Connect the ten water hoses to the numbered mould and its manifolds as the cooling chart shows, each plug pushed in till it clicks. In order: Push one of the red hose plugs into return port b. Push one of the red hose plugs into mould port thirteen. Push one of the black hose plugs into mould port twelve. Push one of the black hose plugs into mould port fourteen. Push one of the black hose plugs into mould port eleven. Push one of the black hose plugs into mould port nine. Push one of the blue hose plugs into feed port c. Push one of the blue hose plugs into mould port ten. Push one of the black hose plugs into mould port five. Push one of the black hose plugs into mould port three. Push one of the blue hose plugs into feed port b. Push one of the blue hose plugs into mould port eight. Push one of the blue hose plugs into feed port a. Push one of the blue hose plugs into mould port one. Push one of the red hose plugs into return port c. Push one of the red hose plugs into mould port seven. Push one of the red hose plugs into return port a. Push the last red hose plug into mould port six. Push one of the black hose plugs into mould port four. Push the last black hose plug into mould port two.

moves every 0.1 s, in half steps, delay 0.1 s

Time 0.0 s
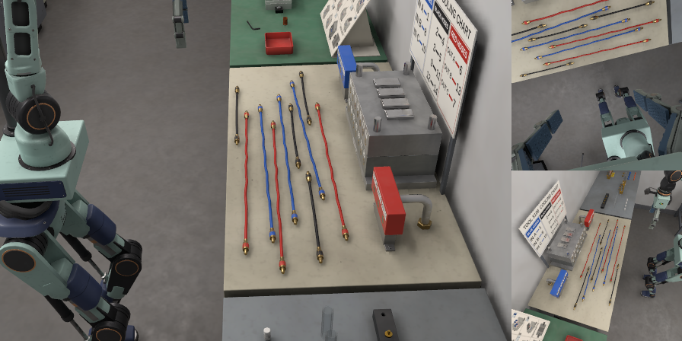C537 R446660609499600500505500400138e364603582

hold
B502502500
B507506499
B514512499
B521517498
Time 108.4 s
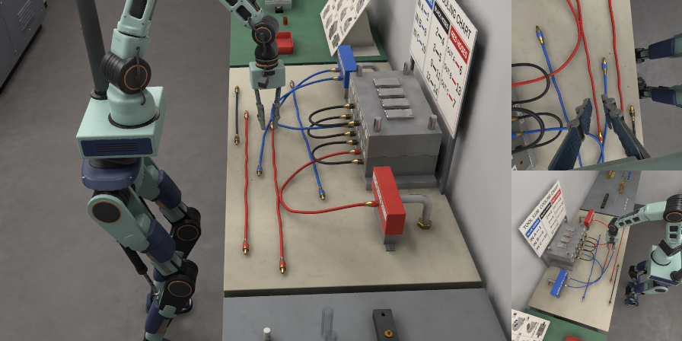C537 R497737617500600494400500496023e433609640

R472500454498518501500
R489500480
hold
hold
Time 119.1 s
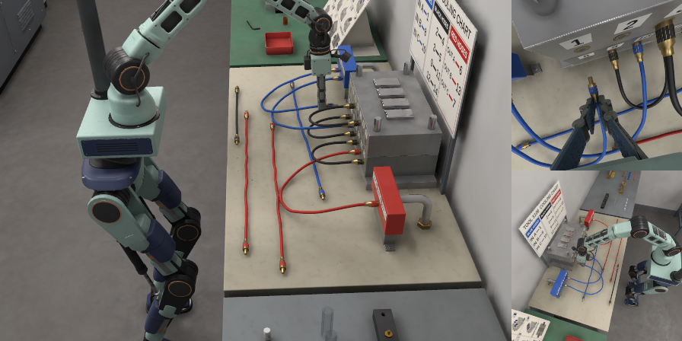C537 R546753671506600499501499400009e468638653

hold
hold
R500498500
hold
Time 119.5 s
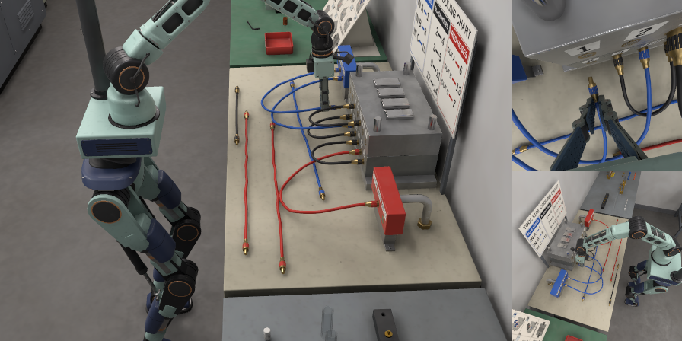C537 R546753671507600500501500400009e468639653

R502500499
R516500490
R528500484
R525500487502500501500
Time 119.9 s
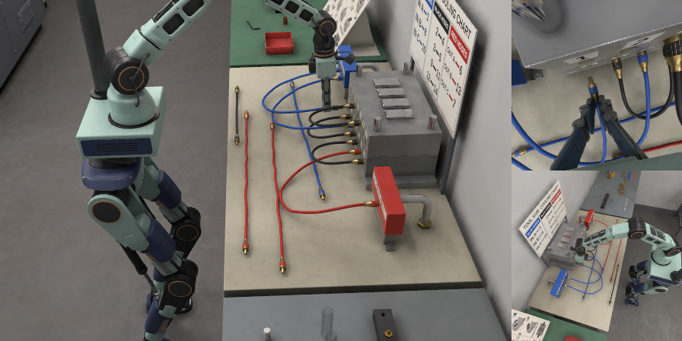C537 R550753669507600500501500400009e470641652

R518500495
R517498499501500498500
R517500499
R520500498
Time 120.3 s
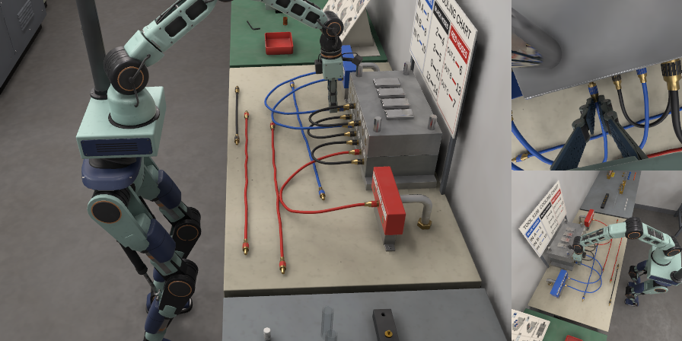C537 R553753668507600500501500400009e472643651

R523498499499500498500
R527498500499500496500
R530496499500500494500
R536494499
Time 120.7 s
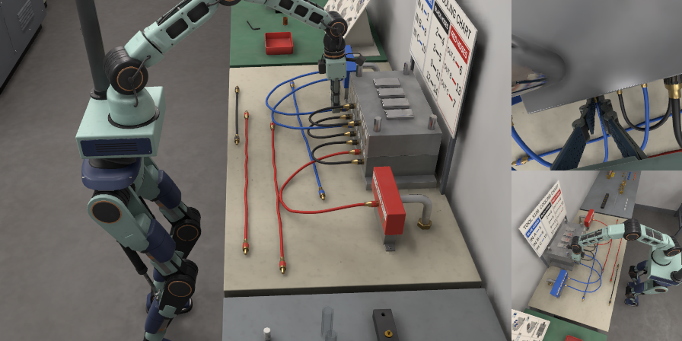C537 R555754668506600500501500400010e474646652

R540494500
R534494500
R529496501
R513496500
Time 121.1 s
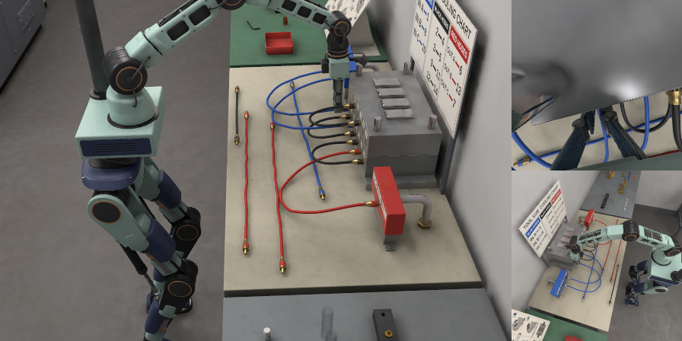C537 R557753668504600500501499400010e476649651

R496498499502500492500
R494498500
hold
hold
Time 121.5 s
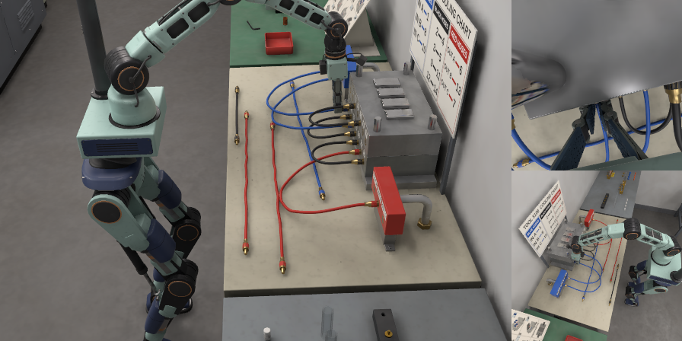C537 R557754668508600501501501400009e474645651

R498498499498500501514
R502498501
R502498499
R500492500500498500500
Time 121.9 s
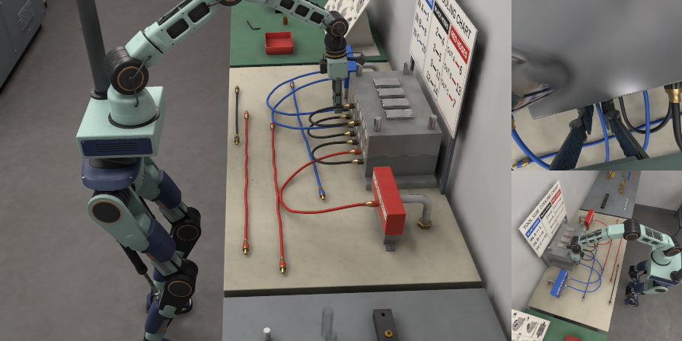C537 R557753669507600500501499400023e474646652

R495464509500486500500
R487440521500470500500
R473444548500452500500
R458466575499440502500
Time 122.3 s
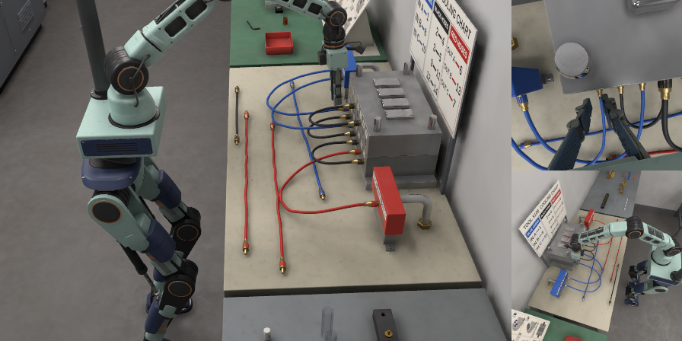C537 R554743674508600502523500403024e470640651

R449482591498434501500
R447490597499432502500
R446494592499432502500
R448492593500432500500
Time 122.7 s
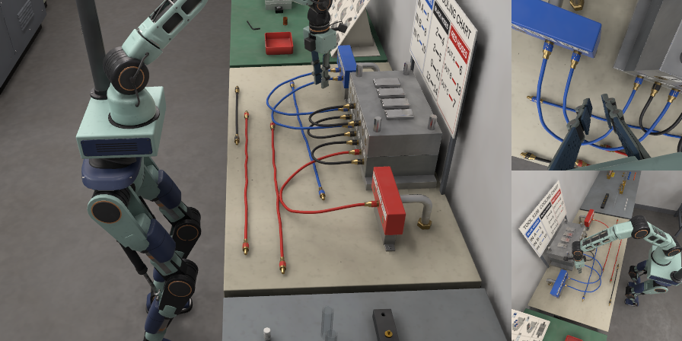C537 R542740694505600504568499427024e465636655

R448492595500434500500
R446494594499434502500
R448494593499434502500
R451494592499436502500
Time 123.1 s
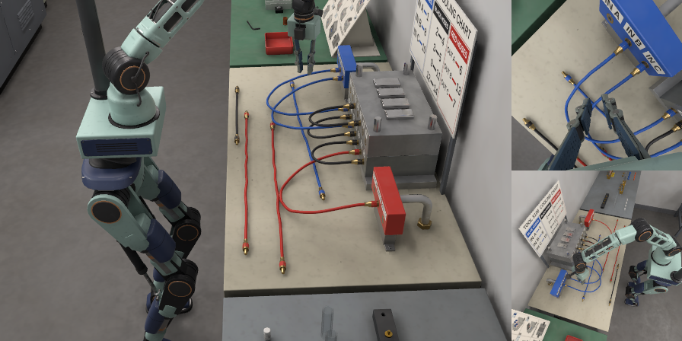C537 R529739714503600506595499470024e463637660

R458494575499448502500
R468496557500460500500
R484498531500478500500
hold
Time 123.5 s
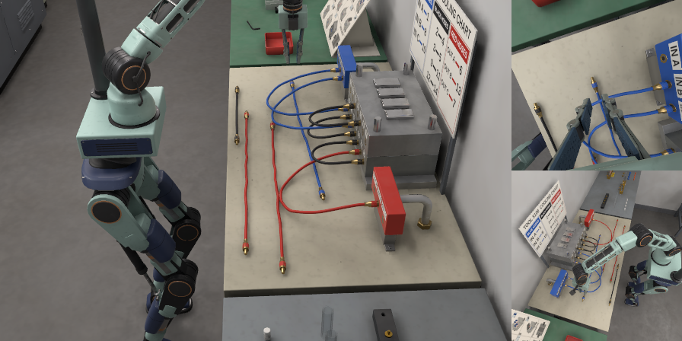C537 R522738727501600506600499500024e462639664

R500500500502500501500
hold
hold
R502526473500498500500
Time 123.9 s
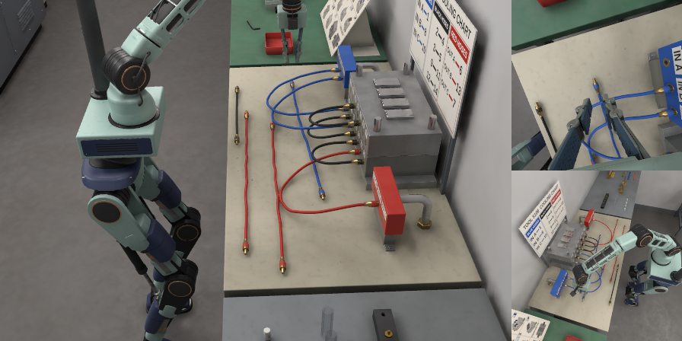C537 R522738727500600506600500501024e462639664

R504554447500496500500
R504572445502496501500
R503578457502496501500
R501578471
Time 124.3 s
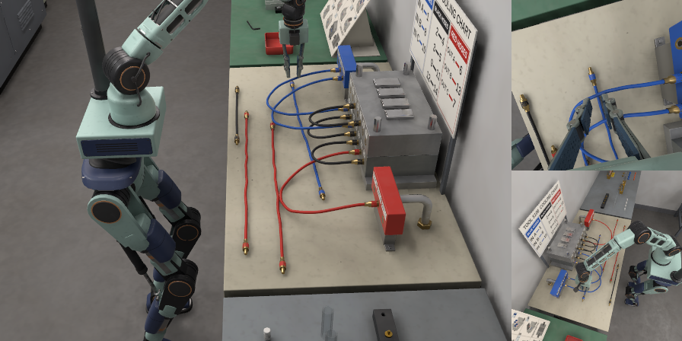C537 R523752716500600507600500504024e466640660

R501568484
R502552494
R500536500
R500516513
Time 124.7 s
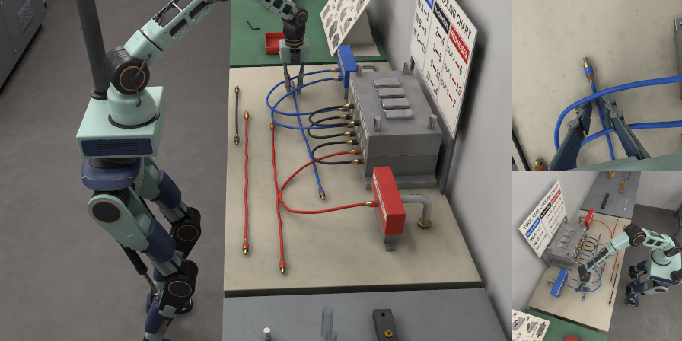C537 R523764714500600507600500504024e469645661

R499504525
R498500533
R498500535
R501502532
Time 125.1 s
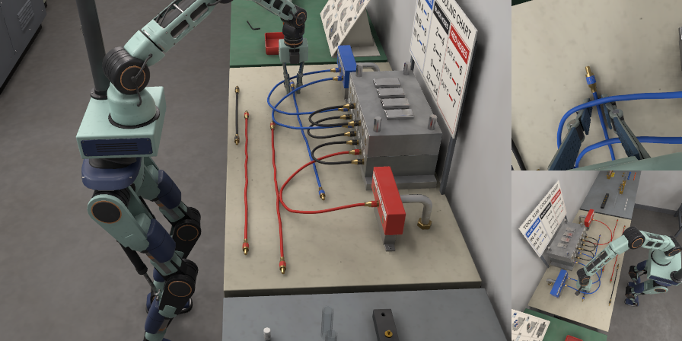C537 R523764720500600507600500504024e469647663

R501504525
R497502516
R498502508500500500500
hold
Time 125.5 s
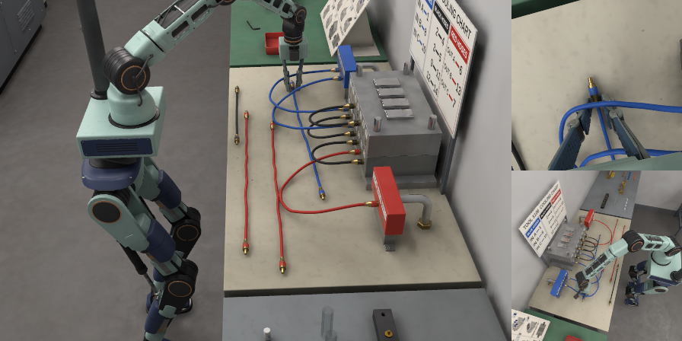C537 R523765724500600507600500504024e469650666

hold
R498502501500500500490
R498502501500500500490
R500502500500500500490
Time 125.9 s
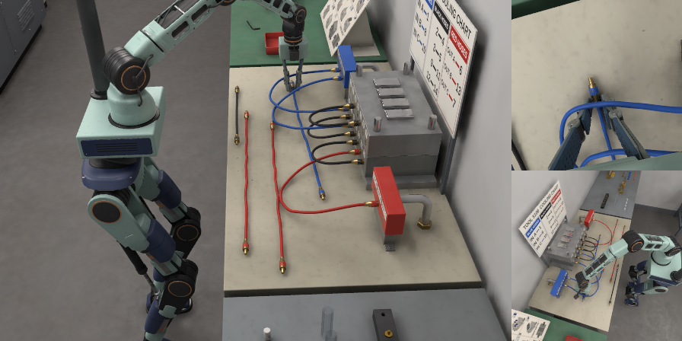C537 R523765724499600507600500504018e469650667

R502500499501500498486
hold
R502500501500500500500
hold
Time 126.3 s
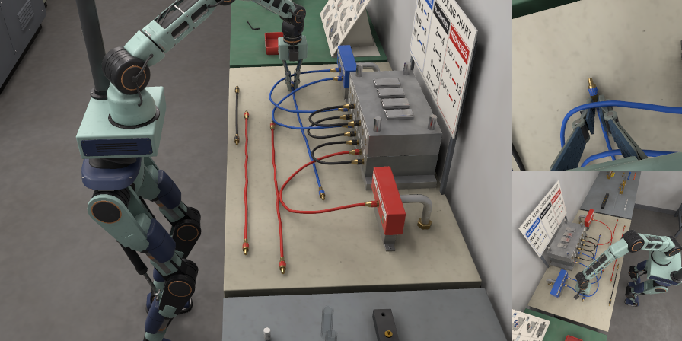C537 R523765724500600507600500504010e469650667

R500500500
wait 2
R501498471500510500500e494482492
R501496442500520500500
R502490417501528502500
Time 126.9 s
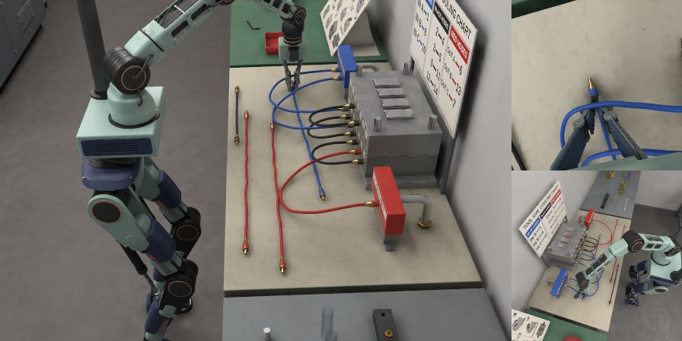C537 R523765720500600507600500499009e468646664

R502478411500532506500
R501444444501532511500
R498410485502534513500
R499404518504540516500
